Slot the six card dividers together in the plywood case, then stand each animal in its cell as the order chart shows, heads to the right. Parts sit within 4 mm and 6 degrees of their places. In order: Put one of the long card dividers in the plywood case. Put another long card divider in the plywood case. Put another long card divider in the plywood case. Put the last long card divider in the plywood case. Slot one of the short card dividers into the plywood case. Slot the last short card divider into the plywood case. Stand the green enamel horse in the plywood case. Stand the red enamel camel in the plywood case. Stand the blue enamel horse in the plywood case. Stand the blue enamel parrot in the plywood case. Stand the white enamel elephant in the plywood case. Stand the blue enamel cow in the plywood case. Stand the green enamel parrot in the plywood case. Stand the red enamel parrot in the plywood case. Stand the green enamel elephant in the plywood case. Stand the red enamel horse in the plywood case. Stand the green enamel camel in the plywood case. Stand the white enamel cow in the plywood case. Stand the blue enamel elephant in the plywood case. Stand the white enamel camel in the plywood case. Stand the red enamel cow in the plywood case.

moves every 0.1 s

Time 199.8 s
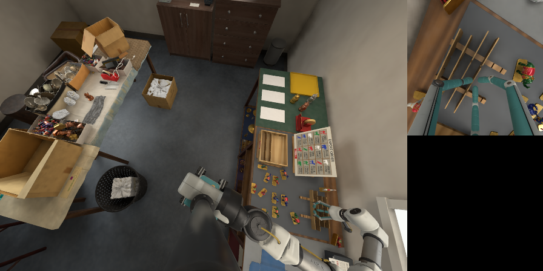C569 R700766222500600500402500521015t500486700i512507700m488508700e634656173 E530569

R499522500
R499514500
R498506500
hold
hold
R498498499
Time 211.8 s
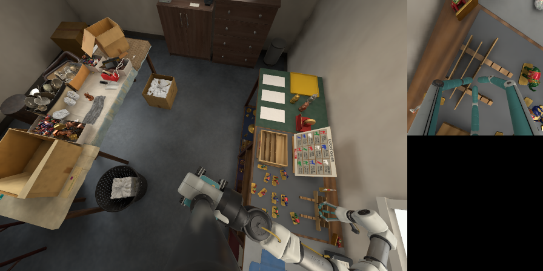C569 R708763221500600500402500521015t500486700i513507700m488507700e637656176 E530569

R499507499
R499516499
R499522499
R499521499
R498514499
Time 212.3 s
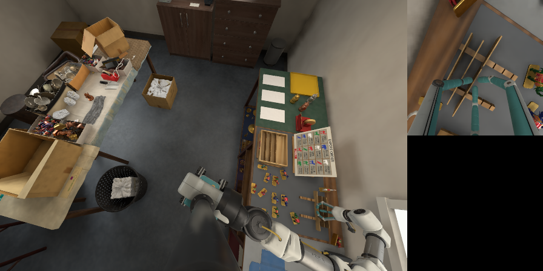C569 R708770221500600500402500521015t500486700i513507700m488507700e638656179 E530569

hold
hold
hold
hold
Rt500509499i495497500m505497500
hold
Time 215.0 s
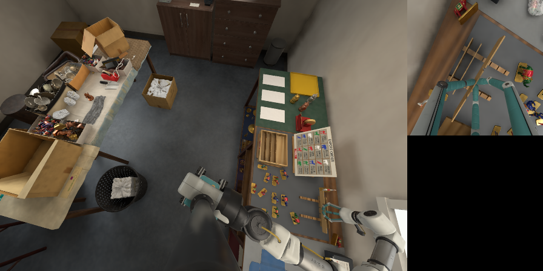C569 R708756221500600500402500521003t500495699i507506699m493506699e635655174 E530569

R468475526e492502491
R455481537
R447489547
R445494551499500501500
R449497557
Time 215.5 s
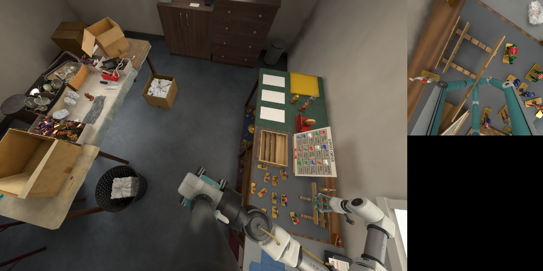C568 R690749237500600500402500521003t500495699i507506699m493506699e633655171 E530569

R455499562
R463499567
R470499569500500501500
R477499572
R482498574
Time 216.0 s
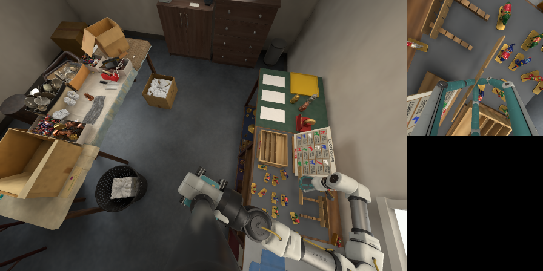C569 R675749265499600499402500521003t500495699i507506699m493506699e642654186 E530569

R486499575501500501500e523497562
R488499575
R489498575501500501500
R489498575500500500500
R490499575
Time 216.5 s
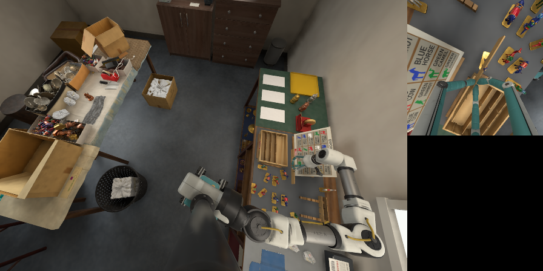C569 R670750298498600499402498521003t500495699i507506699m493506699e650653215 E530569

R490500575500500500500
R490505573
R490512567
R492518551
R494522532
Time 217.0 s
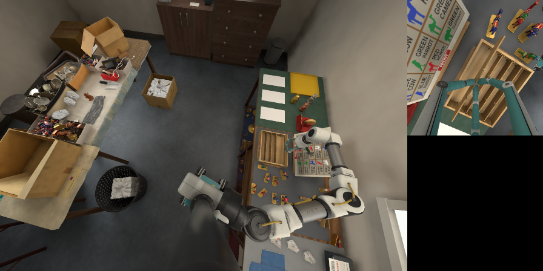C569 R666753327497600498402498521003t500495699i507506699m493506699e649657244 E530569

R497516514
R498508504
R499501500
hold
hold
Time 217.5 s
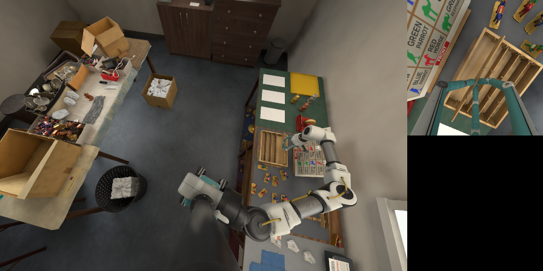C569 R666758331498600499402498521003t500495699i507506699m493506699e648659248 E530569

hold
hold
hold
R499499498
hold
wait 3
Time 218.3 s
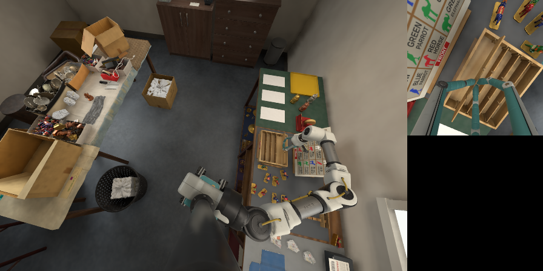C569 R666758330498600499402498521003t500495699i507506699m493506699e648659248 E530569

R499504500
R499509500
R498515500
R498517500e498507508
R498517500
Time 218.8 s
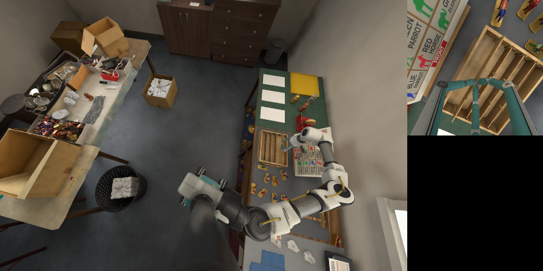C569 R666764331497600499402498521003t500495699i507506699m493506699e647661249 E530569

R499517500
R499516499500500500500
R499514499
R498509499
hold
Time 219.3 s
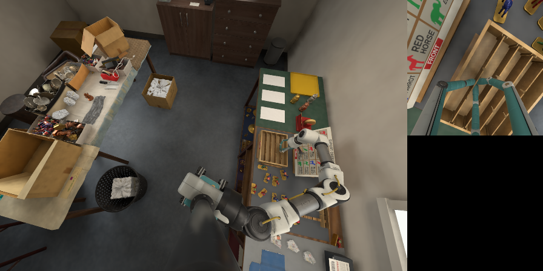C569 R666770330497600498402498521003t500495699i507506699m493506699e646664251 E530569

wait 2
Rt500501499i501499500m500499500
Rt500501500i500499500
Rt500499500i501500500m499500500
Ri501500500m499500500
R498496500t500499500i502501500m498501500
R498492500t500498500i502501500m498501500
R498480499t500494500i505502500m495502500
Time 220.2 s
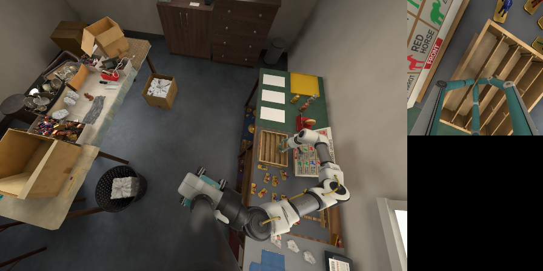C569 R666770330497600498402498521008t500492700i509507699m490507699e646664251 E530569

R500468495i504501500m496501500
R505461477i502500500m498500500
R512464456i500499500m501499500
R517475437m501499500
R520486429
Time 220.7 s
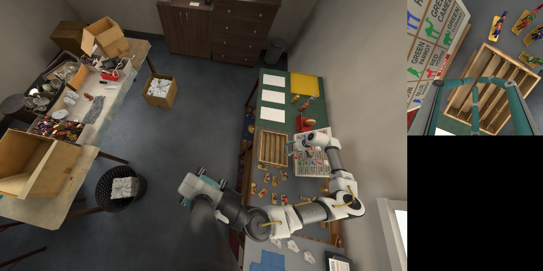C569 R670756319498600499402498521015t500486700i512508699m488508699e650657236 E530569

R521495425500500500500
R522498425
R523498425
R524498425
R526498426500500499500
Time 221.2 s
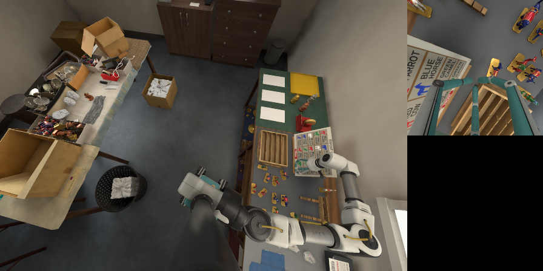C569 R680756287498600499402498521015t500486700i512507699m488507699e649656208 E530569

R528498427
R531498428
R532499429
R534499430500500499500
R535498431
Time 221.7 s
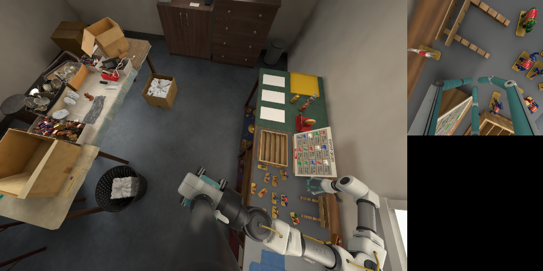C569 R694756256499600500402499521015t500486700i512507699m488507699e643655188 E530569

R536498431
R537499431
R536503432
R534508437
R525515451
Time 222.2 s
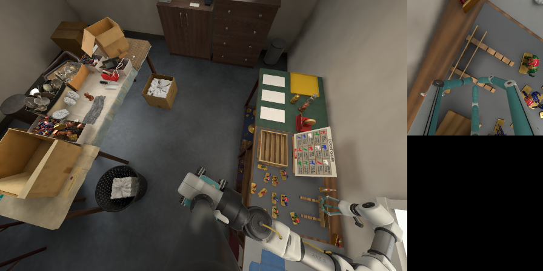C569 R711757227499600500402499521015t500486700i512507699m488507699e639655181 E530569

R516519468
R507515484
hold
hold
R498498500500500499500
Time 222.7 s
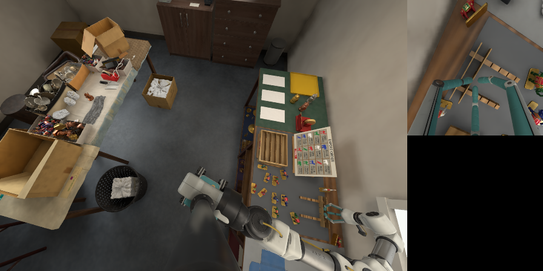C569 R715763219499600500402499521015t500486700i512507699m488507699e640656182 E530569

hold
hold
R498507501
R499516501
R499523501
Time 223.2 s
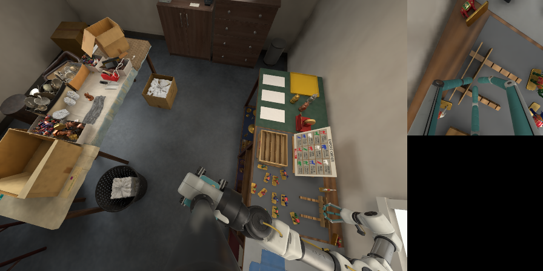C568 R716765219500600500402500521015t500486700i512507699m488507699e640656183 E530569

R499522499
R498514500
hold
hold
hold
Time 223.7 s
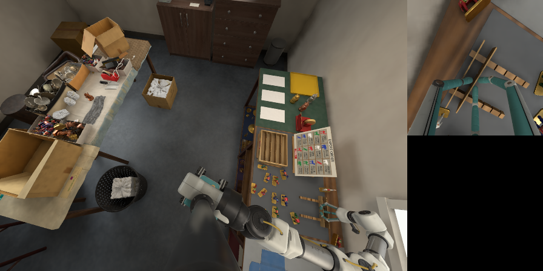C569 R716772219500600500402500521015t500486700i512507699m488507699e642658186 E530569

Rt500509499i495497500m505497500
hold
Rt500508499
Rt500506499i498498500m502498500
Rt500509497i497496499m503496499
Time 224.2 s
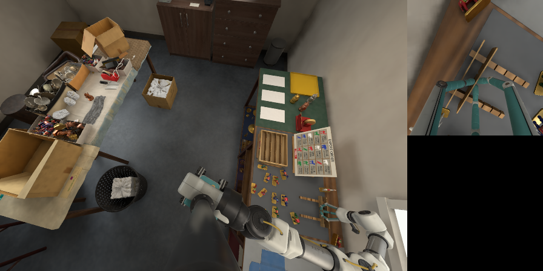C569 R716772219500600500402500521006t500493700i509506700m491506700e642658186 E530569

Rt500511497i496494499m504495499
Rt500513495i495493498m505493498
Ri494492497m506492497
Ri494490496m506490496
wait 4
R497497501
hold
hold
hold
R497490500
R497482500
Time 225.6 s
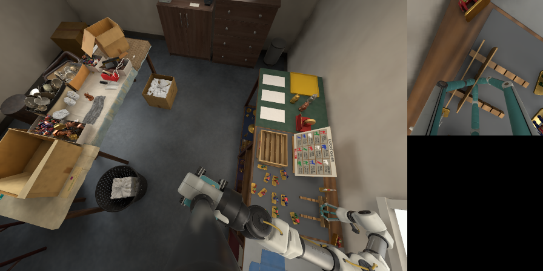C569 R716771219500600500402500521003t500494700i508505700m492505700e641658186 E530569

R497471500
R497465500
R498465500
R498470499
R498481500
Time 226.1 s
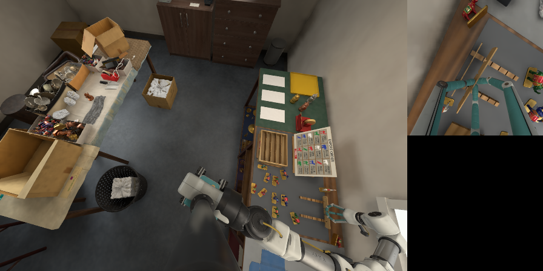C569 R716759219500600500402500521003t500494700i508505700m492505700e639655181 E530569

hold
R498496500
hold
hold
R493487507
R485478517500499500500
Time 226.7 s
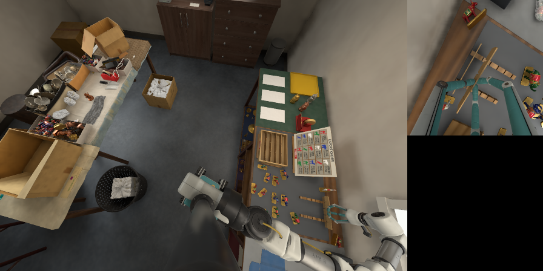C569 R715756220500600500402500521003t500494700i508505700m492505700e639654180 E530569

R473476534500495500500
R462482547500490500500
R455489557500484501500
R452494561500478501500
R452497563500473501500
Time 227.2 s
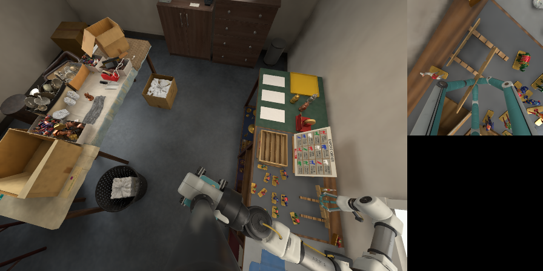C569 R700749239500600500400500504003t500494700i508505700m492505700e638653179 E530569

R453498564500471501500
R455499566500470502500
R458499567500470502500
R460499568500469502500e518505541
R463499569500469502500
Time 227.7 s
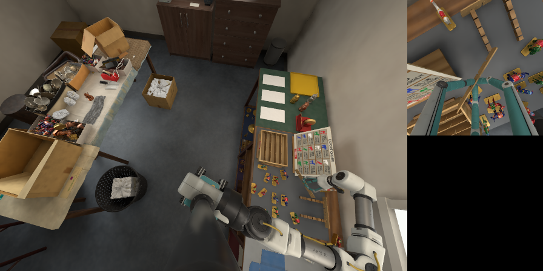C569 R682750268498600499408498460003t500494700i508505700m492505700e644656191 E530569

R466498571500469501500
R468498572500470501500
R471498573500470501500
R472498573500470501500e509504566
R473499574500470500500
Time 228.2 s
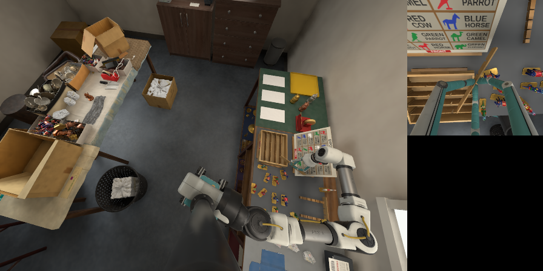C569 R669750299497600497436496423003t500494700i508505700m492505700e650658216 E530569

R473499574500470500500
R473499574500471500500
R474499573500474500500
R474504572500480500500
R476511566500486500500
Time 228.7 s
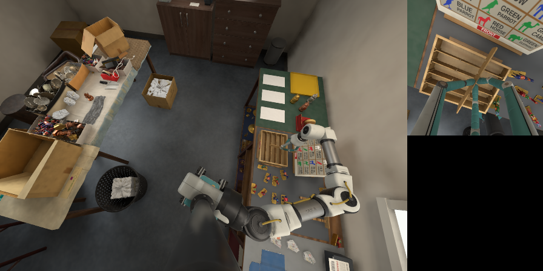C569 R658750330498600495472495404003t500494700i508505700m492505700e648660247 E530569

R481519550500492500500
R487523532500496499500
R494517515
R497508505
hold
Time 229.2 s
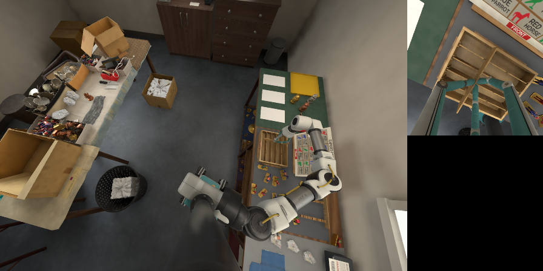C569 R653758344499600494479494402003t500494700i508505700m492505700e643665262 E530569

hold
hold
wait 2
R500499499
hold
hold
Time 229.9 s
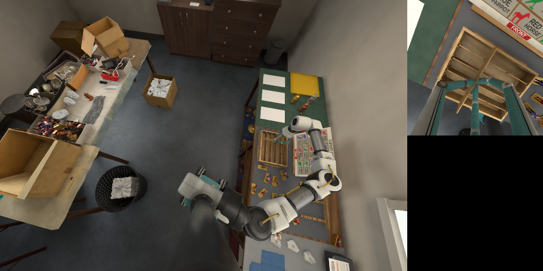C569 R653758344499600494479494402003t500494700i508505700m492505700e643665261 E530569

hold
R498504499
R499510500
R499516500
R499516500
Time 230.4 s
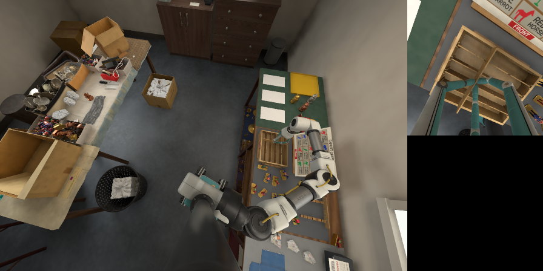C569 R654762344499600494479494402003t500494700i508505700m492505700e642666262 E530569

R498511499
hold
hold
hold
hold
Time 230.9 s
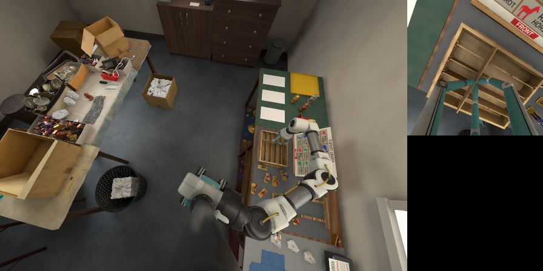C569 R653764344499600494479494402003t500494700i508505700m492505700e642668262 E530569

R499503500
R499507500
R498510500
R499511499
R498511499
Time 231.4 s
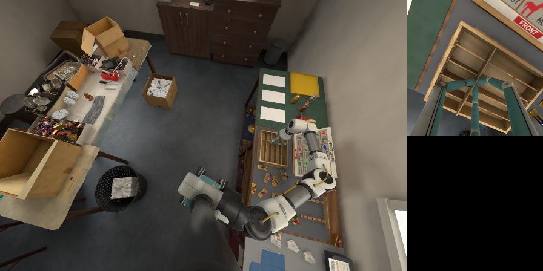C569 R654768344499600494479494402003t500494699i508505700m493505700e641669263 E530569

R498510499
R498508499
Rt500503499i500499500m500499500
Rt500505498
Rt500507497
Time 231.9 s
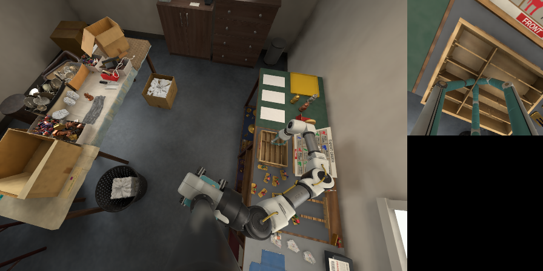C569 R654770344499600494479494402003t500494699i507506700m493506700e641671264 E530569

Rt500510496m499498500
Rt500508497i500498500
R499500499t500502499i500499500m500499500
Rt500498501i501500500m499500500
Rt500498501i502500500
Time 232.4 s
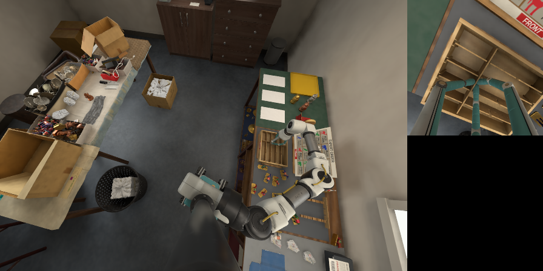C569 R654770344499600494479494402004t500493700i506507700m494507699e641671264 E530569

Rt500498500i503501500m497501500
R498497499t500497499i504501500m496501500
R498493498t500494500i507503501m493503501
R499481498i508502501m492502501
R500468495i508502501m492502501
